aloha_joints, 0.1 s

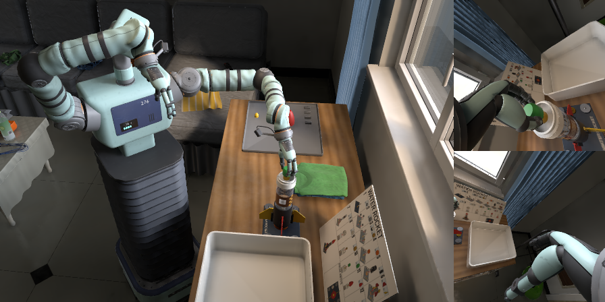R joints 149 48 -91 90 -103 105 -142, 405 -10 644, 0 0 -100, 100 0 0, 81, tips 13 -10 103, 18 89 104, 3 90 105. L joints 51 79 -39 102 91 -73 50, 536 356 311, 0 0 -100, -99 12 0, 26, tips 12 -21 105, 18 -58 105, 4 -60 105. Torso joints 293. Base. Camera 1295 -353 1242, -66 40 -63, 54 84 -2
[0.889, 1.384, -0.682, 1.777, 1.595, -1.279, 0.876, 0.32, 0.012, -0.021, 0.105, 0.018, -0.058, 0.105, 0.004, -0.060, 0.105, 2.600, 0.846, -1.585, 1.564, -1.789, 1.829, -2.479, 1.00, 0.013, -0.010, 0.103, 0.018, 0.089, 0.104, 0.003, 0.090, 0.105, 0.293, 0.000, 0.000, 0.000]

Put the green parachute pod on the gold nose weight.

[0.879, 1.380, -0.684, 1.776, 1.582, -1.268, 0.873, 0.13, 0.013, -0.029, 0.103, 0.017, -0.053, 0.104, 0.004, -0.056, 0.104, 2.600, 0.846, -1.586, 1.564, -1.789, 1.829, -2.479, 1.00, 0.013, -0.010, 0.103, 0.018, 0.089, 0.104, 0.003, 0.090, 0.105, 0.293, 0.000, 0.000, 0.000]
